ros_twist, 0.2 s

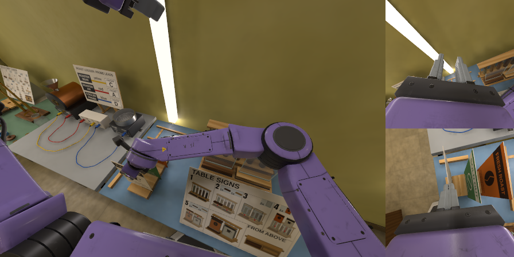R 302 297 1002, 7 55 -83, 99 -15 -2, 0. L 448 169 1459, 90 -15 -40, -38 -74 -56, 30. Base. Camera 128 17 1475, 67 14 -73, 20 -98 0

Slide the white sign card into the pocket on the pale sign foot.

right_twist: {linear: {x: 0.002, y: -0.003, z: 0.073}, angular: {x: 0.00, y: 0.00, z: 0.00}}
right_gripper: {position: 0.000}
left_twist: {linear: {x: 0.000, y: 0.000, z: 0.000}, angular: {x: 0.00, y: 0.00, z: 0.00}}
left_gripper: {position: 0.030}
cmd_vel: {linear: {x: 0.000, y: 0.000}, angular: {z: 0.00}}
